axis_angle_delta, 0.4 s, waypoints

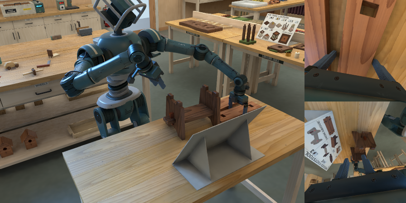R 474 -136 1232, 0 56 -83, -100 1 0, 38. L 555 459 866, 0 1 -100, 96 -28 0, 110. Base. Camera 1246 -897 1726, -65 60 -47, 70 72 -4

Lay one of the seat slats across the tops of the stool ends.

right position: 0.0 0.1 0.0; rotation: 0.20 -0.50 0.84 0.4
left position: 0.0 0.0 0.1; rotation: 0.81 -0.28 0.52 0.1; gripper: 6.8
base: 0.0 0.0 0.0
